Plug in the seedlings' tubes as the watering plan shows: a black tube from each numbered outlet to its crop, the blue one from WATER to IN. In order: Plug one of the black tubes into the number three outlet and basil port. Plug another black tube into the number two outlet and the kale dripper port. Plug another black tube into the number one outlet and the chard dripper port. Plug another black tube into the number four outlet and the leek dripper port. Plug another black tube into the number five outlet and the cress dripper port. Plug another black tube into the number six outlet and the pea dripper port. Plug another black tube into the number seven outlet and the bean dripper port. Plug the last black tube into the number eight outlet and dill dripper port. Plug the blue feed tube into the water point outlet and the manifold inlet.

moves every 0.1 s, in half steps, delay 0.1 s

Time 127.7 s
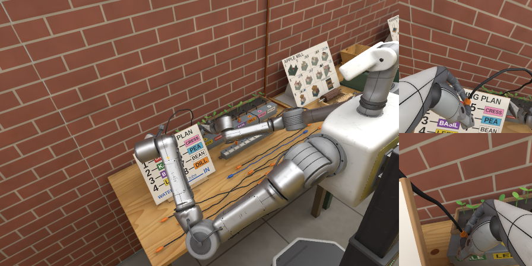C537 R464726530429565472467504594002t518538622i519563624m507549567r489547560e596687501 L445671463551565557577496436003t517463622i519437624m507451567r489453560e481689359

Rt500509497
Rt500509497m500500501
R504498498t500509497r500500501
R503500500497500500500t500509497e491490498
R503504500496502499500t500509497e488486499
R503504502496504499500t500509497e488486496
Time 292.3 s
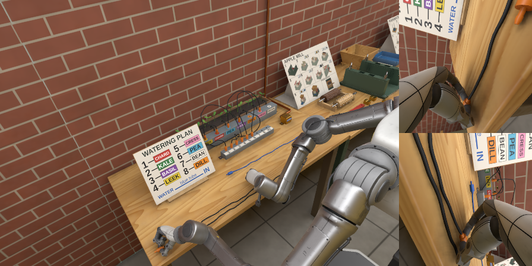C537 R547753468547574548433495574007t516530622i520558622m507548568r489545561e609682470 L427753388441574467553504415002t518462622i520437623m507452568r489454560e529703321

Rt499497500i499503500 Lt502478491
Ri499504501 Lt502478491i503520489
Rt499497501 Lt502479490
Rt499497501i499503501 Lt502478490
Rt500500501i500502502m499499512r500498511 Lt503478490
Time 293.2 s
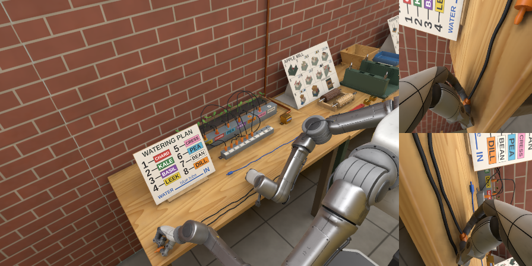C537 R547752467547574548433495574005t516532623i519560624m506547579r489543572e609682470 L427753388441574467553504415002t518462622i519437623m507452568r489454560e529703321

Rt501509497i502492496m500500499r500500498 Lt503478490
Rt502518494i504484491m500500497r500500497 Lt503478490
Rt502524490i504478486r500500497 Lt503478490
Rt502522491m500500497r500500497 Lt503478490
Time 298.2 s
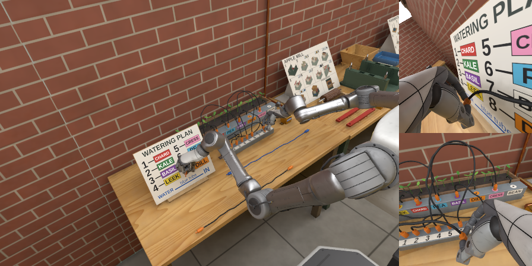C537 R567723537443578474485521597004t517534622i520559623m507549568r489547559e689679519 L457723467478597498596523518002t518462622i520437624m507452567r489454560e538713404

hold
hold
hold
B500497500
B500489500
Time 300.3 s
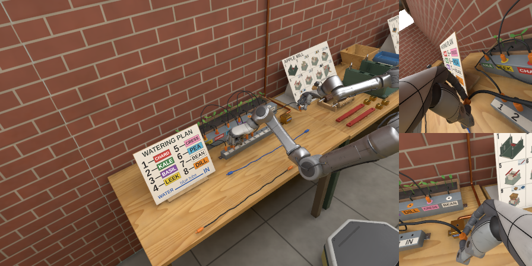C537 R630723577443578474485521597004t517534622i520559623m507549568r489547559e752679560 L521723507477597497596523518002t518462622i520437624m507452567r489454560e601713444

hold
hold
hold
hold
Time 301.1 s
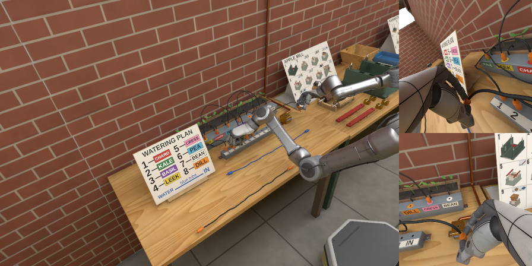C537 R629723578443578474485521597004t517534622i520559623m507549568r489547559e751679560 L523724507478598499595522521002t518462622i520437624m507452567r489454560e603714444

R492494517 L542512505508488499500
R491492521 L549514505511486499500
R489492524 L557516508512484497500t502489496i501510496m500500501r500500501
R485492526 L563520510512482497500
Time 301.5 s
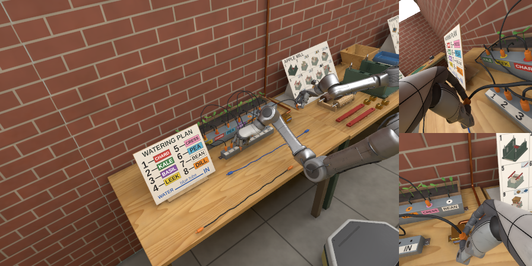C537 R626722583443578474485521596004t517534622i520559623m507549568r489547559e748678560 L533727509479598505593518532002t518462622i519437624m507452567r489454560e610718446

R484490531 L569520515514480498500t503487495i502512494
R482490534 L573520521517478498500t503485494i503514493
R478490536t503512496i502490495r500500501e466482504 L571516529518478496500t503483492i503517491
R474492538 L569512535516478495500t503481492i502519490
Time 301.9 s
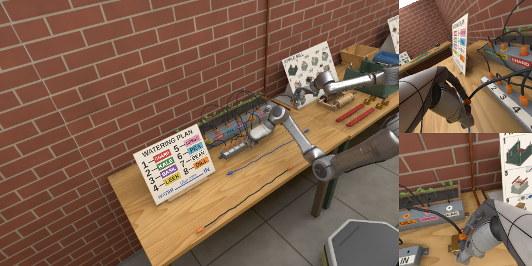C537 R622721590443578474485522596004t517534622i520559624m507549568r489547560e743675561 L548732514479597514587512548001t518462621i521437624m507452568r489453560e623721450

R469490540t503514495i502488493 L564508542515478497500t503482492i501518490e539492538
R467492540t503516494i501485491 L560504546515478497500t502488495i499512494m500499499r500499499e523488535
R464494540t504518493i501483489 L557498554515478497500t503491497i499509496e506480535
R462496536t504520492i501481488 L552494560516480495500t503489496e495474536
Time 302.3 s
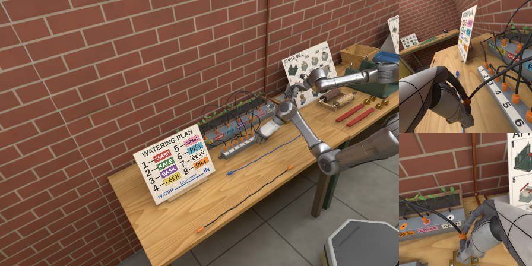C537 R614720599443578473485522596003t517534622i521558623m507549568r489547560e733671561 L561733525478595521578504563002t518463622i519437624m507451567r489453560e629719457

R462498534502502501500t504522491i502480487 L541492565515482497500t503487495i502511495m500501500r500501500e487466540
R462500529502502504500 L530490566515482497500t503484494i502514493e483460545
R466502524504502505500 L518490565514484498500t504482492i503516491e485456549
R467504520505500506500 L510492563514486498500t504480491i504518490e491456548
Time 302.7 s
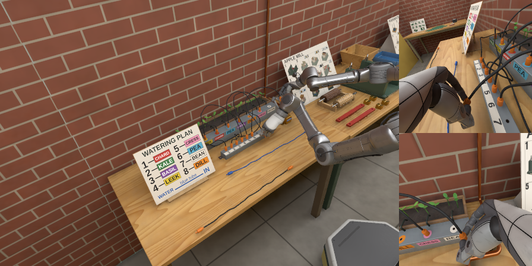C537 R607720606442577474484521596003t517534622i520558623m507549568r489547560e725670560 L567732538476593528569496572002t518462622i519437624m507452567r489454560e627714463

R468506518507500508500 L504496556513490503500t504478490i504520489e489462540
R471508515507502508500 L502498550514492505500t504478490e487468530
R473510509505502509500 L494502541514494508500t504478490e490474523
R474510505505502509500 L489504534513496513500t504478490e495482516
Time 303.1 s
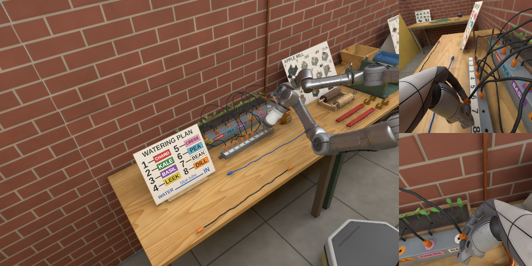C537 R599722611437574476483517597003t517534622i520558623m507549568r489547560e715672556 L567732551470589535563491577002t518462622i519437624m507452567r489454560e625705472

R478510503507502510500 L486508525515498517500e498492506
R483510502507500510500 L484510518515500519500e498500499
R487510500507500510500t504520492i503482489 L487510510514500521500
R491508498505502509500t504519493i503483490 L492512504513500523500
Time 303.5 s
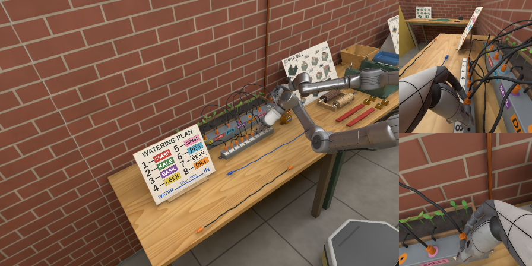C537 R594724612432571480482511598003t517534622i520558623m507549568r489547560e711675553 L564734557458580543563492577001t518462622i519437624m507452567r489454560e625705472

R495506496505502509500t504516494i502486492m500500499r500500499 L496510502513500523500t503481492i503518490
R498506496505500509500t503511496i501491495 L497508500513500520500t503484493i502515492
R501506496504500508500t504511496i501490495 L500508497511500516500t503489496i501510495m500499500r500499500
R501504496504500508500t504510497i500491495 L501506498507500513500t503491496i501508496
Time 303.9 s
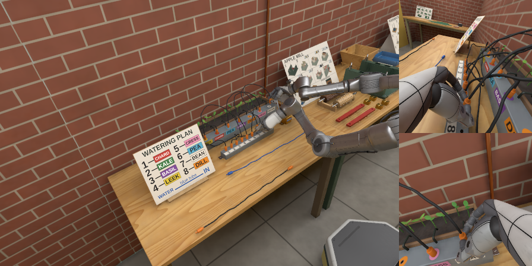C537 R593726612428567482482507598004t517534622i519559623m507549567r489547559e711679550 L562736558447569549564495577002t518462622i519437624m507451567r489453560e625709469

R499500494t504510497i502491496 L501502498505500509500t503490496
R501502496502500504500t504510497m500500501r500500501 L501502498505502506500
Rt504510497
Rt504510497
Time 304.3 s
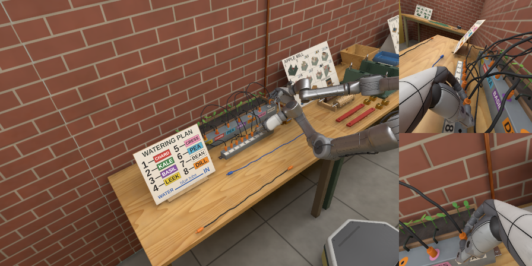C537 R593727612426565483482505598004t517534622i520559624m507549568r489547560e711682549 L562737558444565551565496576002t518462622i519437624m507451567r489453560e625710467

Rt504510497i501490495
Rt504510497
Rt504510497
Rt504510497
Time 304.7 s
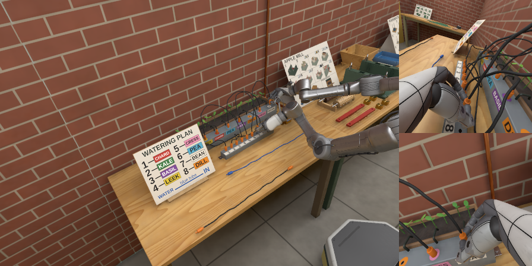C537 R593727612426565483482505598004t517534622i519559624m507549568r489547560e711682549 L562737558444565552565496576002t518462622i519437624m507451567r489453560e625710467

Rt504510497
R504496495t504510497
Rt504510497
Rt504510497
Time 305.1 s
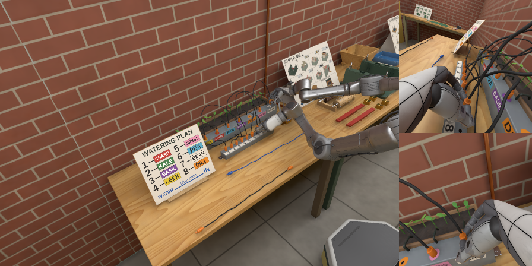C537 R593727612426565483482505598004t517534622i519559624m507549568r489547560e712682550 L562737558444565552565496576002t518462622i519437624m507451567r489453560e625710467

Rt504510497
Rt504510496i502491495
Rt504510496
Rt504510497
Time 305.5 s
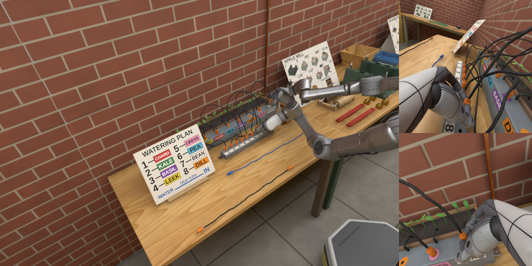C537 R593727612426565483482505598004t517534622i520559623m507549568r489547560e711682550 L562737558444565552565496576002t518462622i519437624m507451567r489453560e625710467

Rt503510497
Rt504510497
R501498496t504510497 L500498497
R500500497t504510497 L498500496
R498502499501500498500t504510497 L499502494499500502500
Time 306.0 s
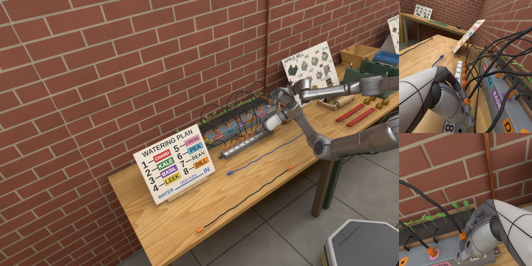C537 R593727612426565483482505598004t517534622i520559623m507549568r489547560e711682549 L562737558444565552565496576002t518462622i519437624m507451567r489453560e625710467

R499504502502500497500t504510497 L498506493
R499506502502500497500t504510497 L498508493
R500508500t504510497 L499508494
R500508497501500498500t504510497 L501506496
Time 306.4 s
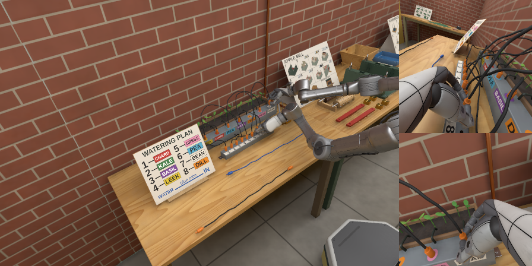C537 R592728613427566484482504598004t517534622i520559623m507549568r489547560e709681549 L562738557444565551565496576002t518462622i519437624m507451567r489453560e625710467

R501508496t504510497 L500506497
R502506497t504510497 L500506497
R502504497t504510497 L501504498
Rt504510497 L502502497
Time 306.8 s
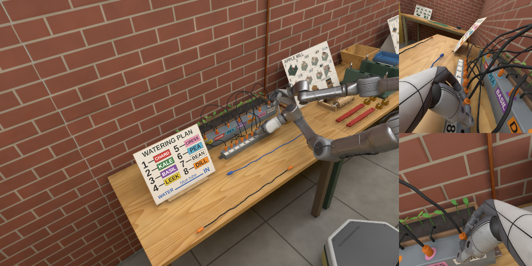C537 R592730613427567484482504598004t517534622i520559623m507549568r489547560e707681547 L561740557444565551565496576002t518462622i519437624m507451567r489453560e625711467

R504500495t504510497
Rt504510497
Rt504510497
Rt504510497 Lt502489496i502511495m500501500r500501500
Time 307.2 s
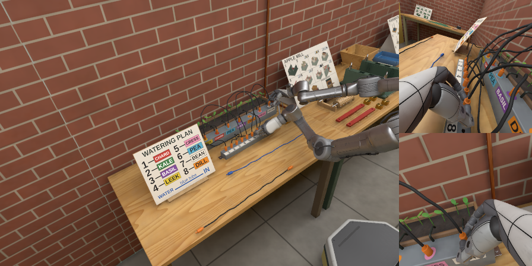C537 R592731613427567484482504598004t517534622i520559623m507549568r489547560e707681547 L562741557444565551565496576002t518462621i519437624m507451567r489453560e625711466

Rt504511497i501490495 Lt502486495i502513494
Rt504513496i501489494 Lt502485494i503515493
Rt504515495i502487493 Lt502483493i503516491
Rt505516494i503486492 Lt503482492i504517490
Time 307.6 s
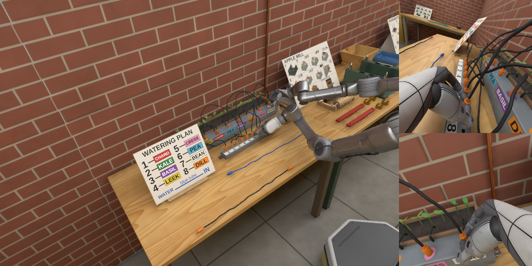C537 R592731613427567484482504598004t517534622i519559623m507549568r489547560e707681547 L562741557444565551565496576002t518462622i519437623m507452567r489454560e625711466

Rt505518494i504484491 Lt503482493i504517491
Rt505519493i504483490 Lt502483493i503516492
Rt505522491i504481488 Lt503481492i504518490
Rt505523491i504480487 Lt503478490i504520488
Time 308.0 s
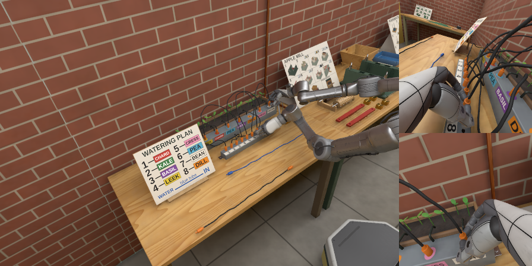C537 R592731613427567484482504598004t517534622i519559623m507549568r489547560e707681547 L562741557444565551565496576002t518462622i519437623m507452567r489454560e625711466

R501504496 L501504498t503478490
R501508496i504480487 L500508500t503478490
R501512496 L498512499t503479490
R501516496 L498514499t503479491
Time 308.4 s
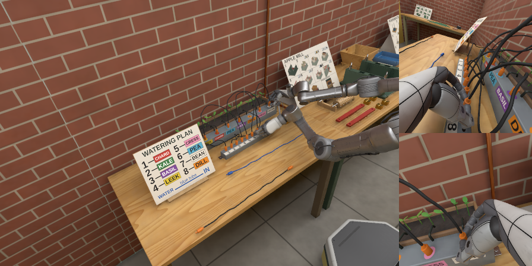C537 R592731613427567484482503598003t517534622i520559623m507549568r489547560e706682547 L562741557443565551565496576001t518462621i520437623m507452567r489454560e626710467

R501518496 L498516499t503479491
R501520496 L498518499500500500500t503479491
R500522497 L498520499t503479491
R500526497 L497522500t503479491
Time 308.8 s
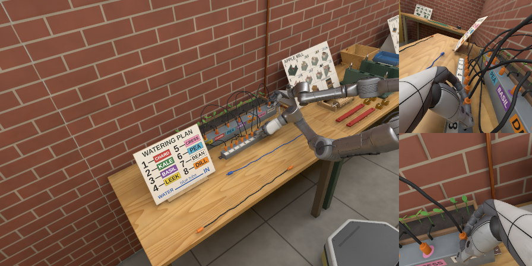C537 R592733613427567484482503598003t517534622i520559623m507549568r489547560e704682545 L562743557443564552565496576001t518462621i521437623m507452567r489454560e626710467

R500520497500500500500 L496522499
Rt502522492i504479487 L497516500
Rt502522492
R501518496t502522492
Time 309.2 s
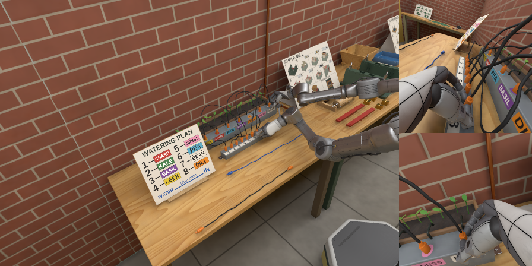C537 R592733613427566484481503598004t517534622i520558623m507549568r489547560e704682545 L562744557443564551565496576001t518462621i521438623m507452567r489454560e626710467

Rt502523491
Rt502522491
Rt502522491
Rt502522492
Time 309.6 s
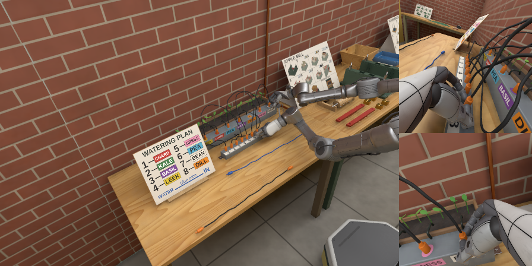C537 R592733613427566484482503598004t517534621i520558623m507549568r489547560e704682545 L562744557443564551565496576001t518462621i521438623m507452567r489454560e626710467

Rt502523492
Rt502523492
Rt502522492
Rt502522491
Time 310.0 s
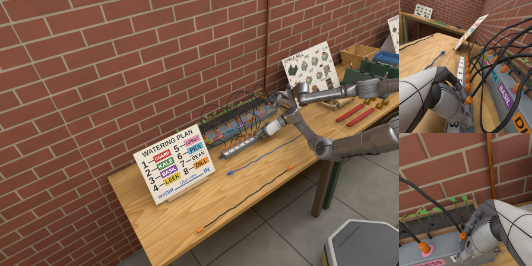C537 R592733613427566484481503598004t517534622i520559623m507549568r489547560e704682545 L562744557443564551565496576001t518462621i521438623m507452567r489454560e626710467

Rt502522491
Rt502523492
Rt502523492
Rt502523492
R501510496t502522491 L497502500
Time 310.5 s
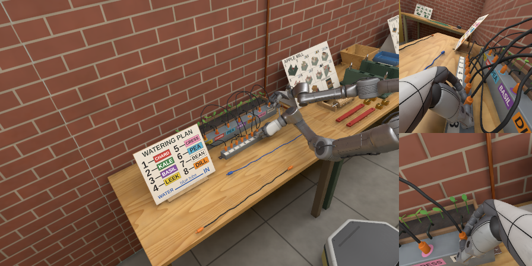C537 R592733613427566484481503598004t517534622i520559623m507549568r489547560e704682545 L562744557443564551565496576001t518462621i521438623m507452567r489454560e626710467

R501500496t502521492i504480488 L497496500i502519490
R501496496t501511497i502490495 L497494500t502490497i501509496
Rt500500499i501500500 Lt500500499i501500500
R501496496t500499500i500501500 Lt500501500i500499500
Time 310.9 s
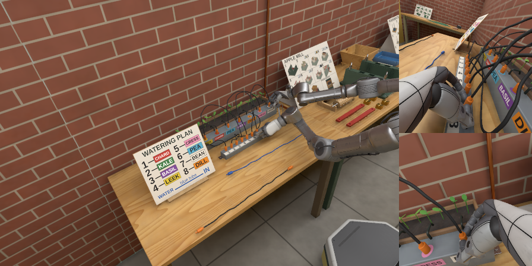C537 R592733613427567484482503598004t517533622i521559623m507549568r489547560e706683546 L562744557444565551565496576001t518462621i521437623m507452567r489454560e626711467

Lt500501500
Rt500499500i499501500 Lt500501500i500499500
Rt500499500i500502500 Lt500502500i500499500
Rt499496500i499506500m500500501r500499501 Lt499505500i500496500
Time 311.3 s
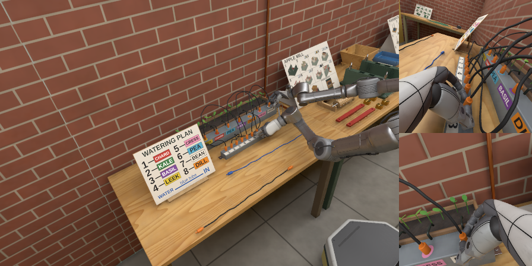C537 R592733613427567484482503598007t516531622i520560623m507549568r489547560e705682546 L562744557443565551565496576004t517464621i521435623m507452567r489454560e626711467

Rt499495500i498509500m500499506r500498505 Li499496499
Ri498508500r500497507 Lt500502500i500496500m500500501r500501501
Rt500499500m500500506r500498507 Lt500501500i499498500m500501506r500502505
R506496495t500502500m500500506r500499506 L504496495t500501501i499498501r500501506
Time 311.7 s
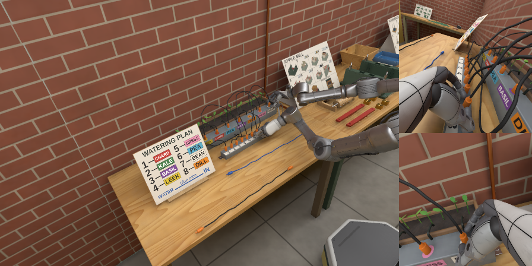C537 R592733613427567484482503598015t516526622i518569623m507548573r489544566e705682546 L561744557443565551565496576010t517468621i520431623m507452568r489454560e626711467

R511494496i500502501m500499506 L506494492i498499501m500500506r500501506
R517488498t501503500 L513490487m500500507r500501506
R526484500t501503500i500500501 L519484482r501501505
R533476503i500499500e538490526 L524478475m499500504
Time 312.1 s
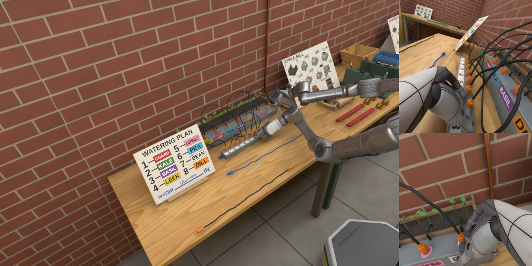C537 R595731614427567484482503598013t516530622i518571624m507547580r489544571e711683548 L564742555444565551565496576011t517469622i518430624m507453578r489456569e627713464

R540470503e547486531 L529470469499502502500r500500502
R542458505e550482531 L525464458496504502500m500500501
R538446504e545476530 L512458449492506501500
R529428502e538466529 L493454437486510502500e473520456
